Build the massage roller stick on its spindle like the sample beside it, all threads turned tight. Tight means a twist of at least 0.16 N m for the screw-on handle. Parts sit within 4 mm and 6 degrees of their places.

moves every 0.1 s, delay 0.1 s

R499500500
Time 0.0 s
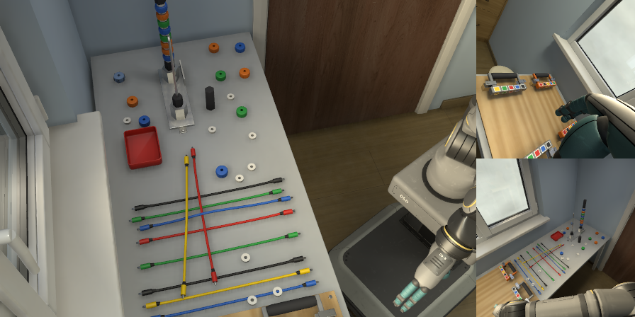C555 R587744342500600500421500439081t513490603i518589604m503590605e638696432

Rm500499500
Ri498500500m500484499
Ri496500500m500463488
Ri496500500m501453468
Ri497500500m502464463
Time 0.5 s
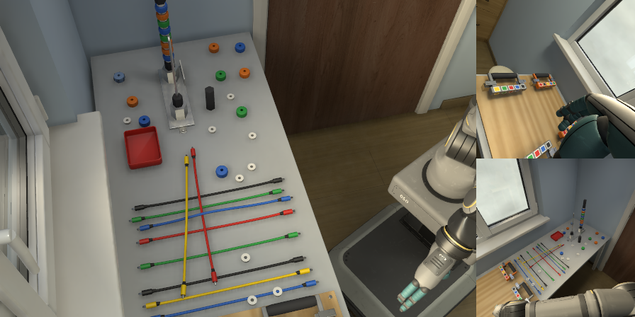C555 R587744342500600500421500439073t513490603i515589604m503562599e638696432

Rm501484473
Rm501496488
Rm500498494
Rm500500496
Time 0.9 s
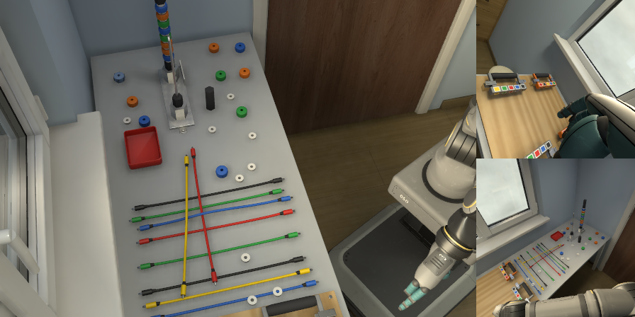C555 R587744342500600500421500439061t513490603i513589604m505537566e638696432

R499497501m500500497
R499491501e500491500
R499482501e500482500
R499474500e500476500
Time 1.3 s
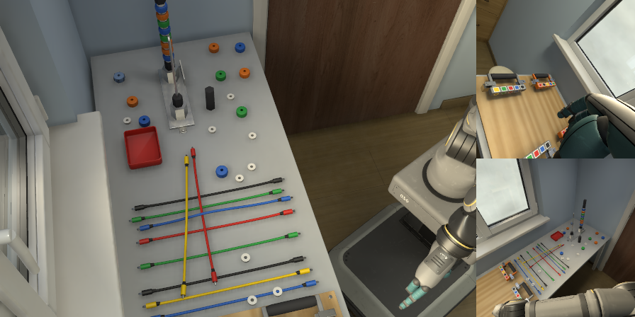C555 R587742342500600500421500438061t513489603i513589604m505537563e638696432

R499471500e500476500
R499472500e500476500
R499475501e500476500
R499476500e500476500
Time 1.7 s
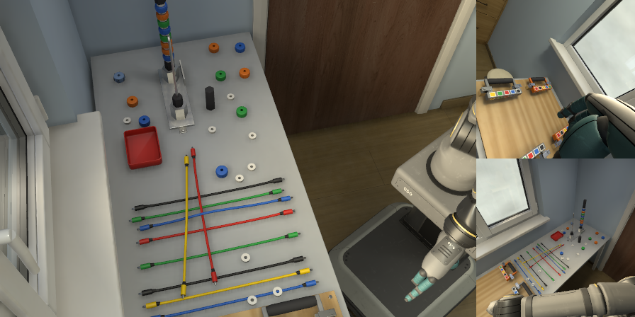C555 R587731342500600500421500438061t513489603i513589604m505537563e638687432

R499477500e500476500
R499481500e500476500
Re500483500
hold
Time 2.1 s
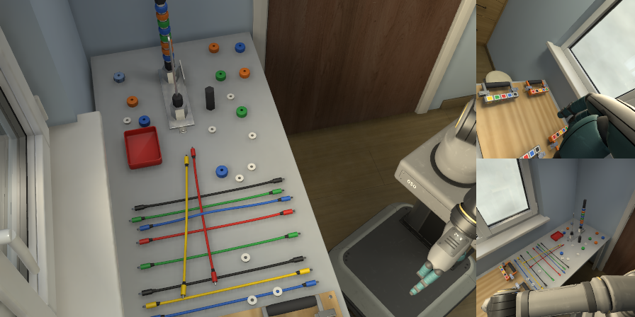C555 R587723342500600500421500438061t513489603i513589604m505537563e638677432

hold
hold
hold
hold
B500498500
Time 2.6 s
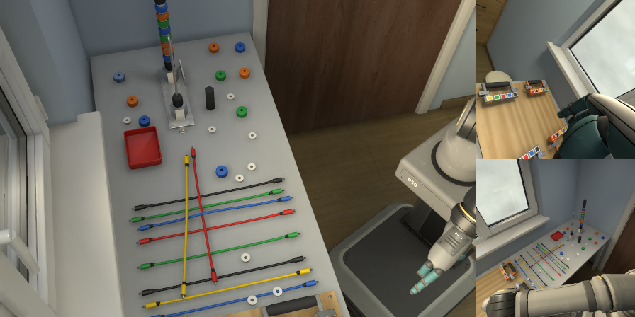C555 R587723342500600500421500439061t513489603i513589604m505537563e638675432

B501492500
R499499501 B502484500
B504474500
B505465500
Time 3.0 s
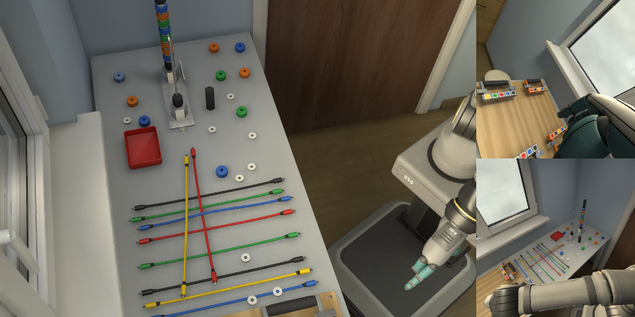C555 R584723345500600500421500438061t513489603i513589604m505537563e636675434

B506457500
B507450500
B508444500
B508439499
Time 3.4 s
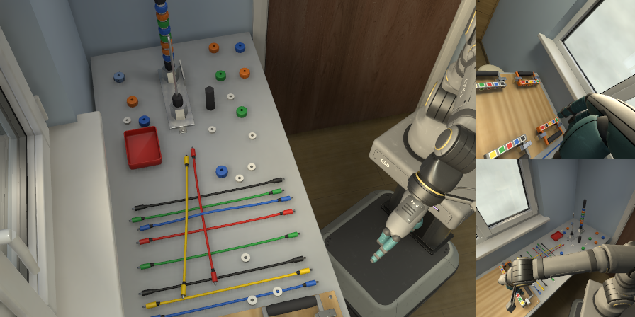C555 R570723359500600500421500439061t513489603i513589604m505537563e623675447

B509435499
B510432500
B510431500
B509432500
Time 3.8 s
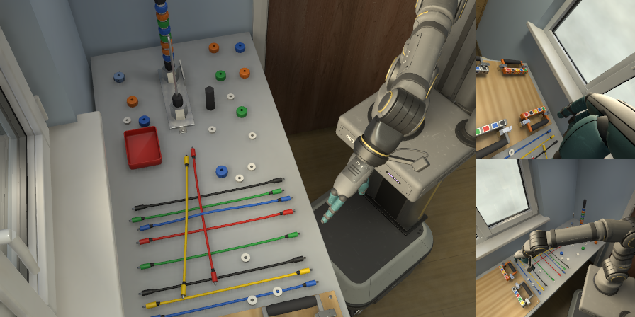C555 R548723379500600500421500439061t513489603i513589604m505537563e602675467

B509434500
B509436500
B508440500
B507446500
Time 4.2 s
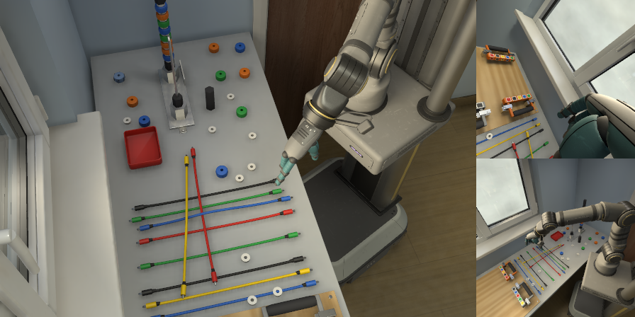C555 R528723399500600500421500439061t513489603i513589604m505537563e581675487

B507452500
B506459500
B504468500
B503477499
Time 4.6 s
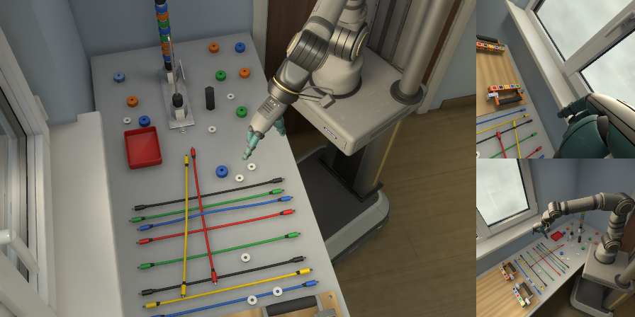C555 R513723414500600500421500439061t513489603i513589604m505537563e566675502

B502486500
hold
hold
R500502500500499500500
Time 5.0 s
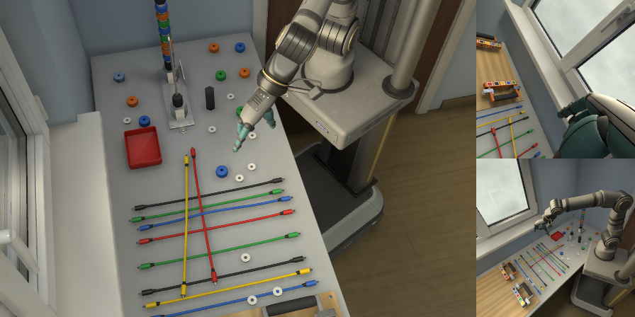C555 R510723417500600500421500439061t513489603i513589604m505537563e561675507

R495510507497495498500t500506501i500495501
R491520514494491495500t500509500i499490498
R489529522492489492500t500512495i500488494
R489534528491490491500t500513488i500487487
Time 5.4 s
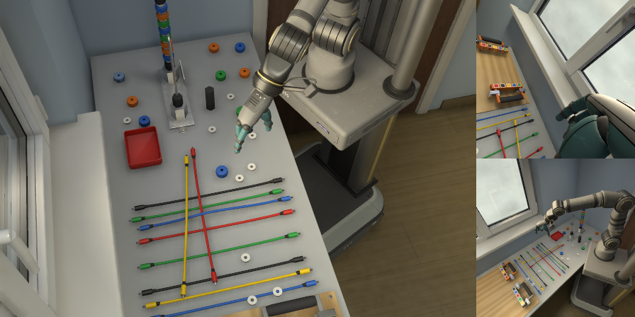C555 R509728420504600496426500433049t513497604i513580604m505537563e562675509

R491536532491492491500t500511488i500489489
R492536535491494491500t500511491i500490493
R494536536492496491500t500502499i500499500
R495536536492498491500t500509498i501492497m500500498
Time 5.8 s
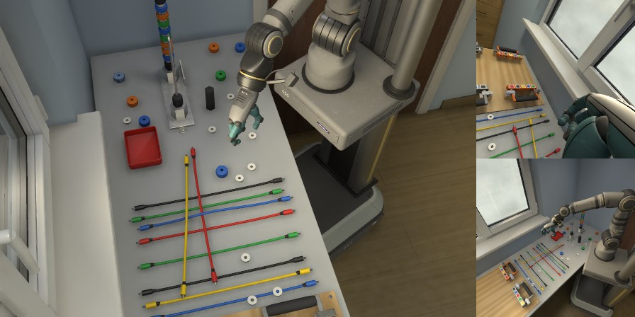C555 R506742432516597485433500426028t513511592i513566592m505537563e564675515

R496536536493499492500t500501498i500497499m500500499
R496537536494499493500t500501498
R494540535495499494500t500500499i500499500m500500501
R493542532496499495500t500508499i501492498m500500499
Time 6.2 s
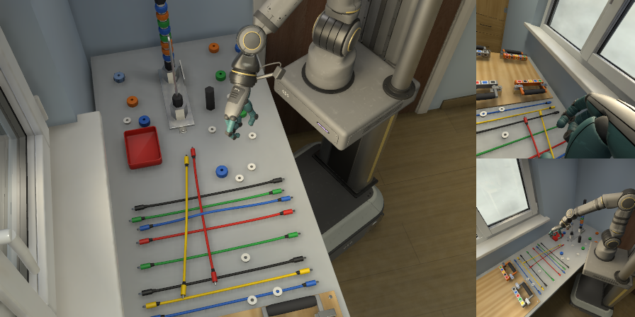C555 R505756445526594476434500425024t513514590i514563591m505537562e563675518

R493542528498498497500t500501500i500501500m500500501
R494542524499497499500t501500500
R496547522500496500500m500500501
R498554523500496500500t500499500
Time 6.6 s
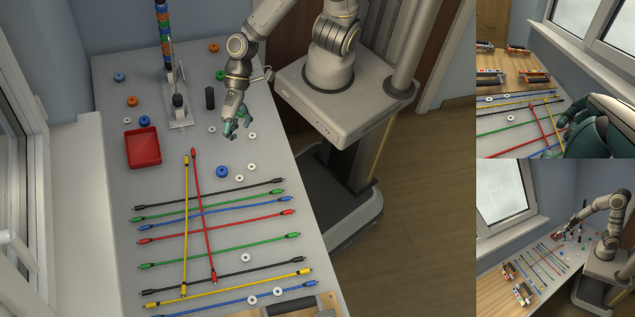C555 R503772455531592474436500423021t513516590i514562591m505537562e557675511

R500559524500495500500
R502561525500495500500
R504561524500495499500
R505561524499496499500
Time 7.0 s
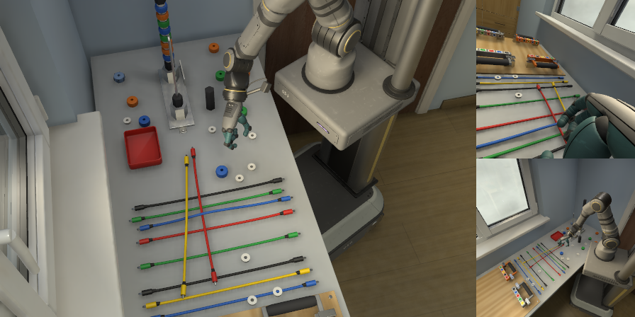C555 R504794464533591476441500419022t513516590i514563591m505537562e541682497

R506561523499496499500
R507559522499496499500e452554482
R508552518499496499500
R508543513
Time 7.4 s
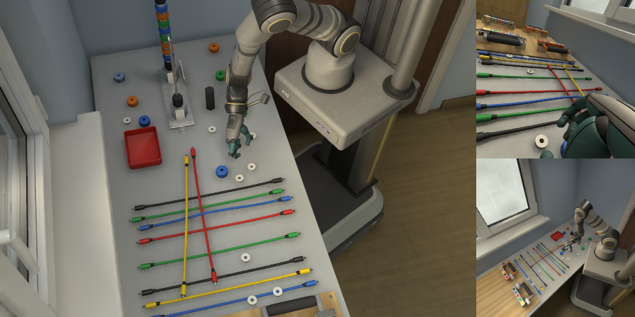C555 R506816473536590476445500416022t513516590i514563591m505537562e521700488

R505526507500499499500
R503511503
hold
hold
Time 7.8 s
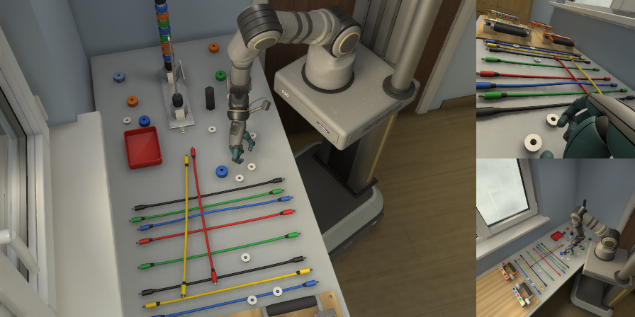C555 R508825475537590476447500415022t513516590i514563591m505537562e514711487

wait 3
R499499500
R498499501
hold
hold
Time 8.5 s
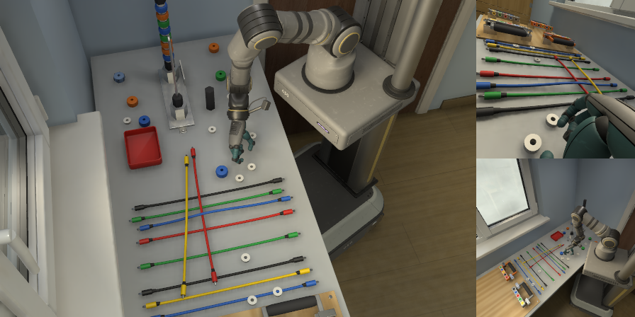C555 R508825475537590477447500415022t513516590i514563591m505537562e514711487

R500500500
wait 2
R506510494
R511519489
R512523488
R508521491t500503500i500498500
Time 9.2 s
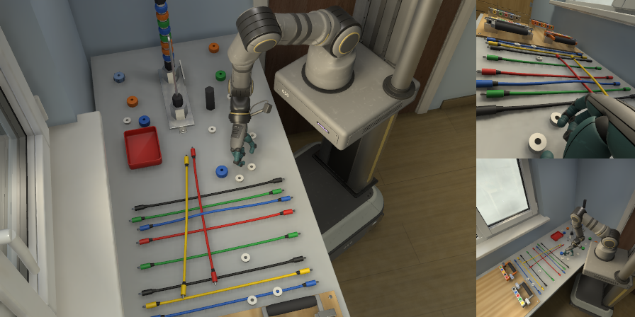C555 R510829474537590477447500415022t513516590i514563591m505537562e513714485

R504516495t501505500i501496500
R502511498i501496500
Ri501496500
Rt500502500i500496500
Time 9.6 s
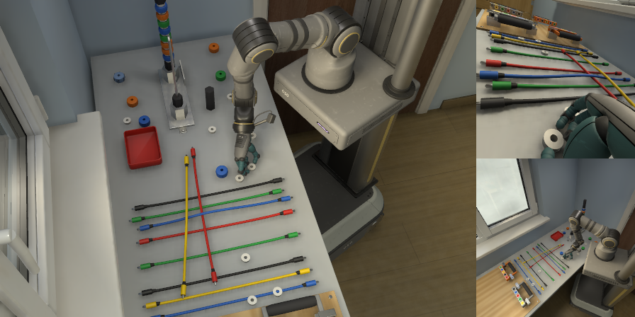C555 R512835471537590477447500415016t514519590i514560591m505537562e511720484

Ri500496501
Rt500502501i500496501
Rt500503500i500495500
Rt500504500i500495500
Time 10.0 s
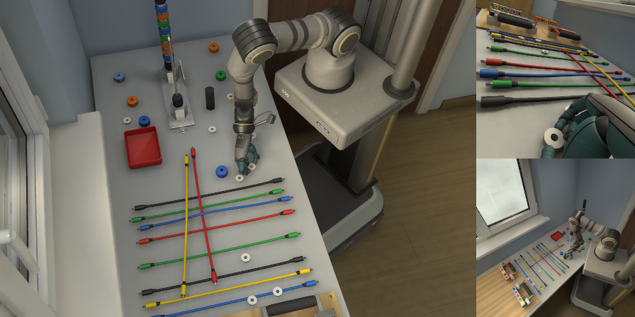C555 R512835471537590477447500415012t514521591i515555592m505537562e511720484

R499499501500499500500t500499500i500499500
R496493506500498500500t500502499i501498499m500500499
R491485513500497500500t500504498i501496497m500500497
R482476525500495500500t500503499i500497498
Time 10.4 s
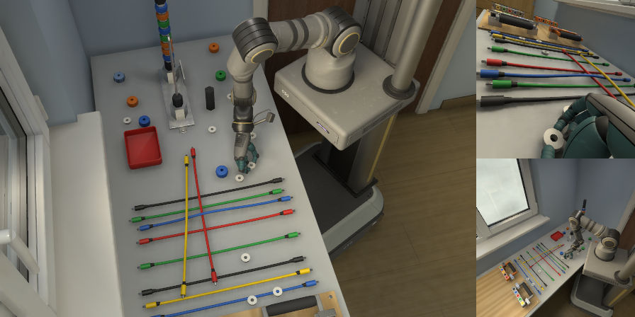C555 R511834472537590477448500415011t514522590i515554592m505537562e511719484

R474472536500494500500t500501499i500499499m500500497
R470469544m500500497
R471466548500500500500i501497499e499485520
R474463549500505500500t500501500m500500498
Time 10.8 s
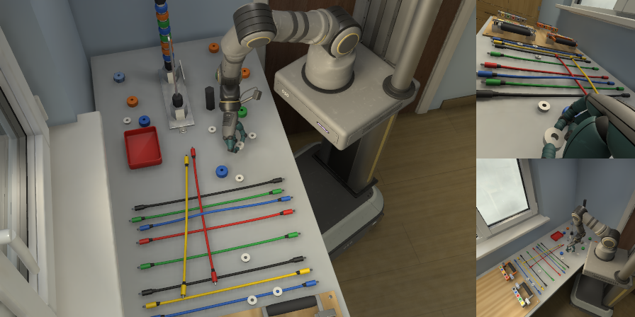C555 R502823486538590479453500412010t514523590i515554591m505537558e511713490

R476460549500509500500t500502500i500496499m500500498
R478458547500513500500m500500498
R479455546500517499500t500503499i500495498m500500498
R479453543500520499500i501495498m500500498e513476518
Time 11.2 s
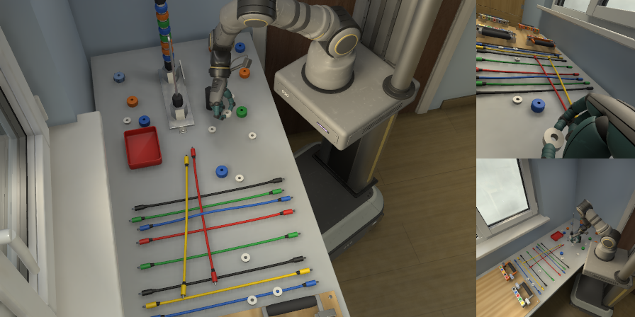C555 R493808504535590474442500419010t515523590i515554591m505537556e512705498

R478451541500522500500t500505498i501493498e516476515
R477450538500524500500m500501498e520475512
R476449535500526500500e523474510
R473448531500528500500e526475506
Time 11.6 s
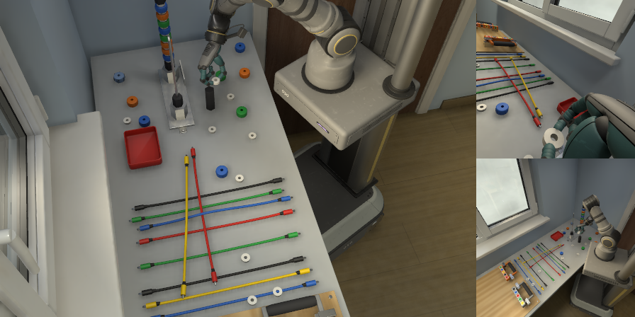C555 R484789519526590465420500439010t514523591i515554592m505537553e518696505

R470447526500528500500
R467447521500529500500i501494497
R465447517500529500500
R463448512500529500500t500503499i501495498e529484495
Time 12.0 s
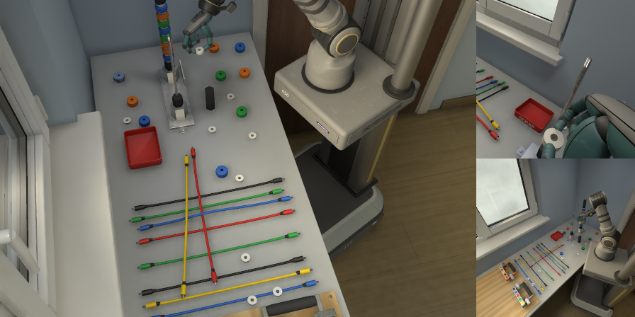C555 R473769529512590458404500472010t515523591i515554592m505538553e529686506

R462450508500528500500t500504498e525489492
R466457502500525500500i501494497e520493490
R472465498500520501500t500505498
R483479497499512501500
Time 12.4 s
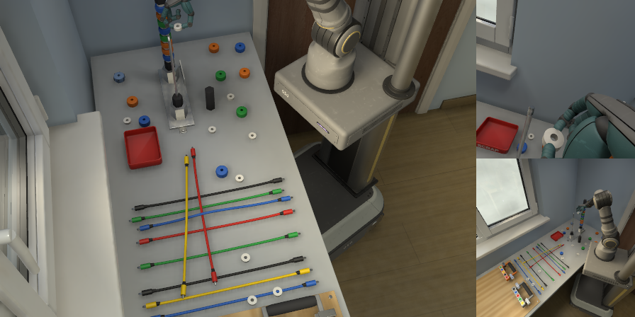C555 R459752532498590457400501506010t515523591i515554592m505538553e538682504

R492491498t500504498
Rt500502499i501496498m500500501
Rm500500502
Rm500499503
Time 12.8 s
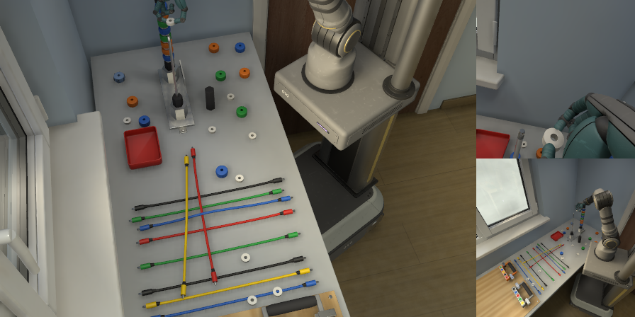C555 R456748531494590456401500514010t515523591i515554592m505538553e540681502

hold
R499500500
R499501495
R498501487
R498501480
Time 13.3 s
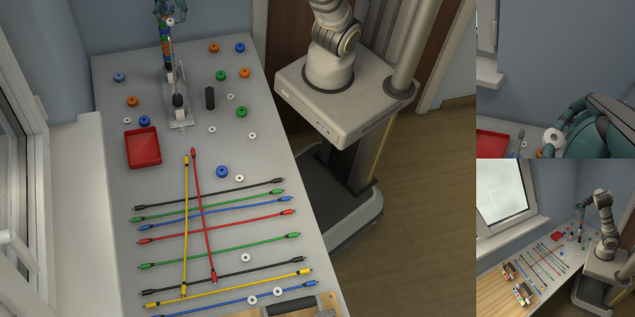C555 R456748531494590456401500514010t515523591i515554592m505537556e541681502

R498502478
R498502481
R498501486
R498501492
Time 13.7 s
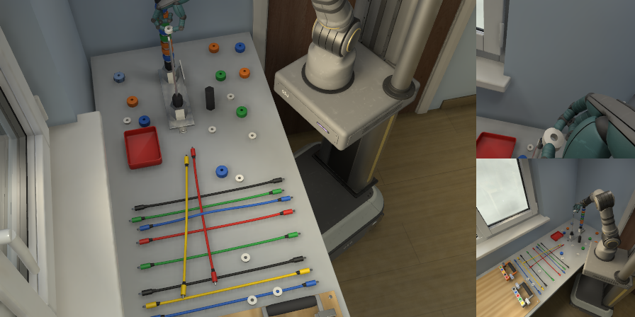C555 R455749523494590456401500513010t515523591i515554592m505537556e544680501

R499500496
hold
hold
hold
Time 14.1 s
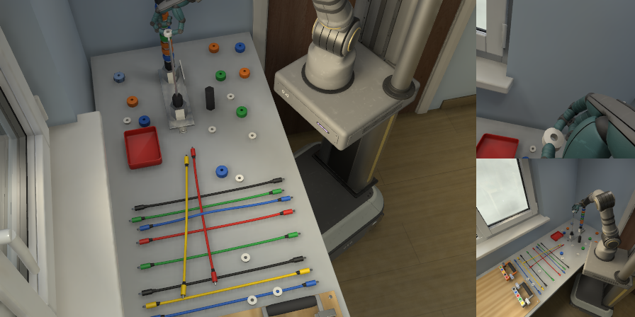C555 R455749521494590456401500514010t515523591i515554592m505537556e544680500

R500501500
R500503501
R500505501
R499506500
R499507500
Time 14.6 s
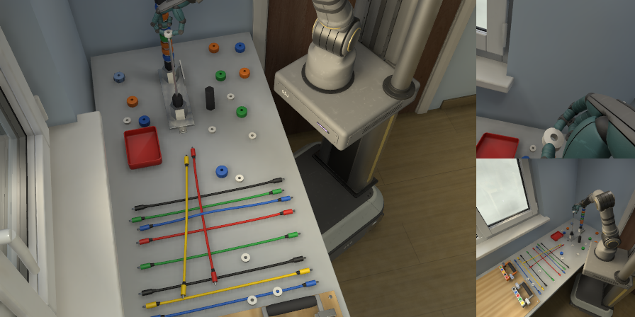C555 R455750521494590456401500513010t515523591i515554592m505537556e544680500

R499507500
R500505500
hold
hold
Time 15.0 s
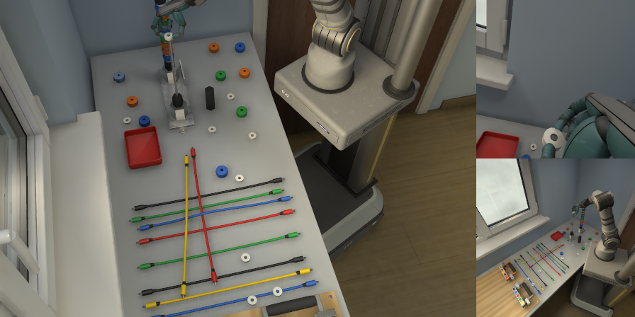C555 R455752521494590456401500513010t515523591i515554592m505537556e543681500

hold
R499514500e492504495
R500529500e483508494
R500545500e474513493
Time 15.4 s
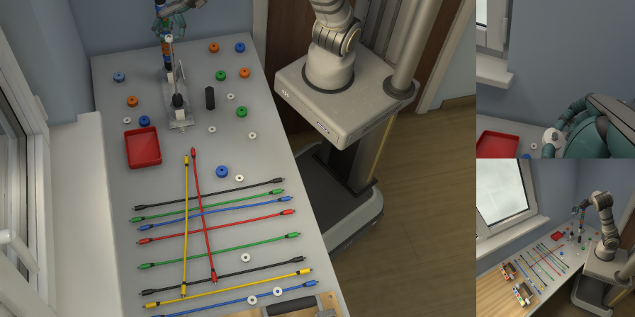C555 R455755521494590456401500513010t515523591i515554592m505537556e542681500

R499553500e469518493
R499558500e465523493
R500560500m500500501e463527494
R500559500t500503499e463531494
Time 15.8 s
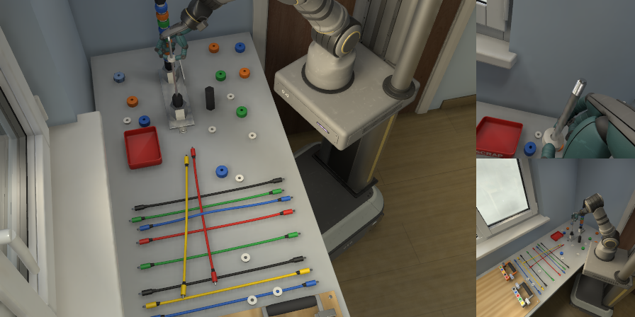C555 R455775521494590456401500513010t515523591i515554592m505537556e531687497

R500559500i500495498m500500499
R500559500m500501498
R500557500t500502499i500496498m500500499
R500549500t500503499i501495498
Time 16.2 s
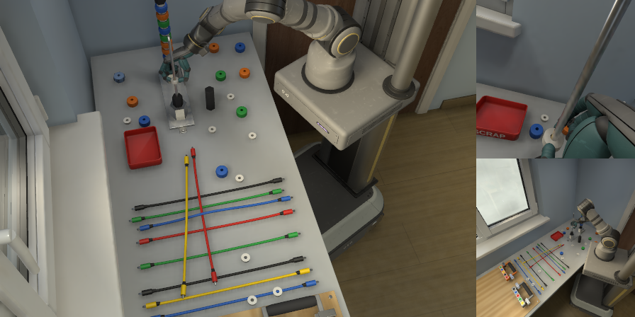C555 R455798521494590456401500513010t515523591i515554592m505537555e517700496

R500538500t500502499i501496499
R500524500t500501500i500499500
R500513500t500499500i500501500
Rt500498500
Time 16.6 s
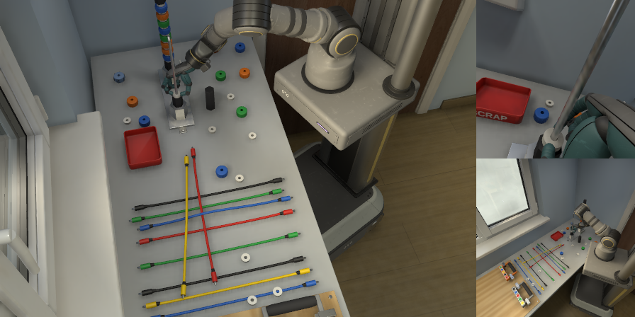C555 R455811521494590456401500513010t515523591i515554592m505537555e509711496

Rt500498500i500502499
R499500500t500497500i500502499
Rt499494500i499507499m500500501
Ri499507500m500500504
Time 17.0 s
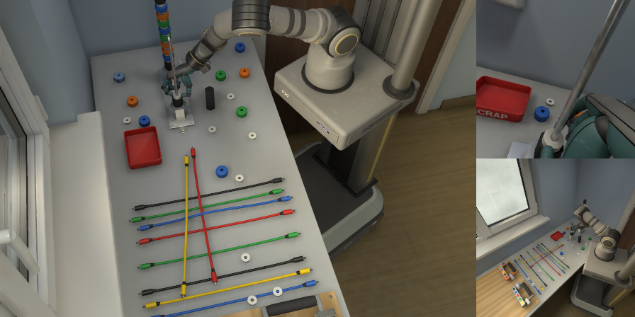C555 R455812521494590456401500514014t514520591i515557591m505537555e509712496

Rm500500505
Rm500500505e500502496
Re500511485
R500500500m500500502e501521473
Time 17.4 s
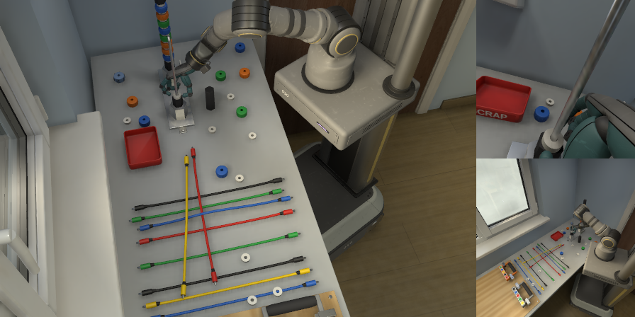C555 R455812521494590456401500514022t514515591i514563591m505537561e509712496

Re502531467
Re504536466
Re505538470
Re507538473
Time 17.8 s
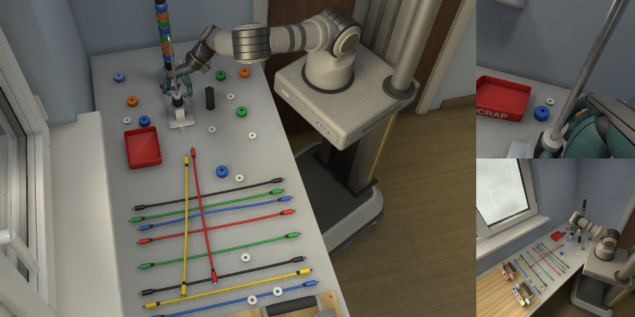C555 R455812521494590456401500513022t514515591i514563591m505537562e509723486

hold
Re503512492
hold
hold
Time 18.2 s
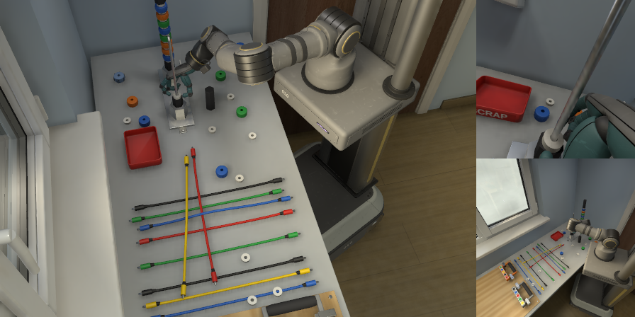C555 R455812521494590456401500514022t514515591i514563591m505537562e511733479

R503497509i500501500
R507494519t498495500i499506500
R518489523
R530485517500498500500t499496500e499495502
